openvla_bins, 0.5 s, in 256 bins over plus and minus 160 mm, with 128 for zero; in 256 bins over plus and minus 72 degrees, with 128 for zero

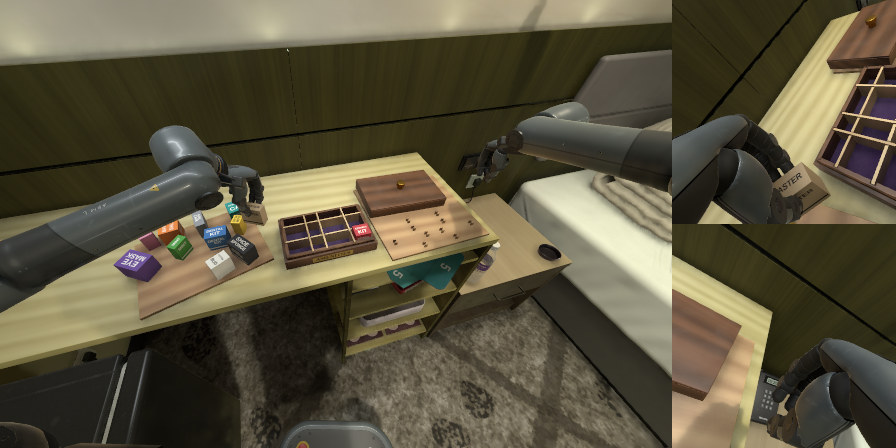R 431 -142 711, -1 69 72, 2 -72 69, 13, tips 17 32 124, 25 62 125, 6 62 124, -13 40 66. L -207 -45 606, 0 70 71, -24 69 -68, 21, tips 17 -27 123, 25 -65 124, 6 -65 124, -13 -42 57. Base. Camera 562, 0 -69 -73

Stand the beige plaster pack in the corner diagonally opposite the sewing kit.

128 128 128 128 128 128 35 128 128 128 128 128 128 128 128 128 128 128 128 186 111 164 128 95 94 17 128 128 128 128 128 128 128 128 128 128 128 128 128 128 128
